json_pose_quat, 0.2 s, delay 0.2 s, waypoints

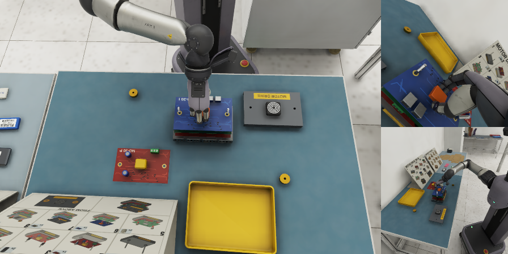R 447 -324 101, 0 0 -100, 86 -51 0, 24, tips 13 21 104, 20 58 106, 5 57 106, -8 34 56. Base. Camera 717 -472 775, -34 13 -93, 47 88 -5
{"arm": {"position": [0.447, -0.324, 0.101], "rotation": [0.001, -0.870, -0.493, 0.001], "gripper": 0.024, "thumb": [0.013, 0.021, 0.104], "index": [0.020, 0.058, 0.106], "middle": [0.005, 0.057, 0.106], "ring": [-0.008, 0.034, 0.056]}, "base": [0.000, 0.000, 0.000]}

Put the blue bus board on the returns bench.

{"arm": {"rotation": [0.002, -0.870, -0.493, 0.001], "gripper": 0.006, "thumb": [0.015, 0.042, 0.098], "index": [0.018, 0.044, 0.102], "middle": [0.005, 0.045, 0.101], "ring": [-0.008, 0.034, 0.051]}}
